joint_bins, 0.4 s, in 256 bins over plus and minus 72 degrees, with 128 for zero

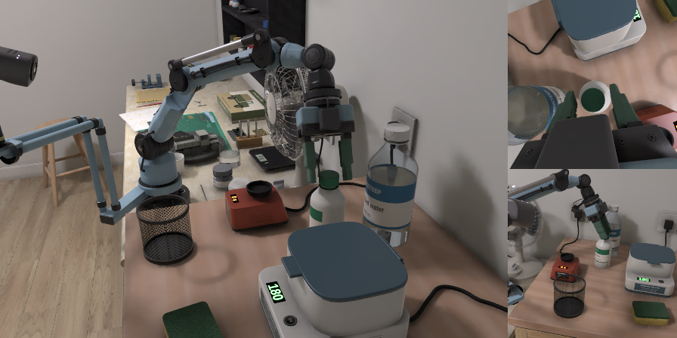R joints 14 38 71 -23 71 52, 527 -214 149, 23 -44 -87, -89 -47 0, 54. Camera 674 -913 519, -35 82 -45, 93 37 -3

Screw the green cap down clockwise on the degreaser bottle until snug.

128 128 127 128 128 128 155
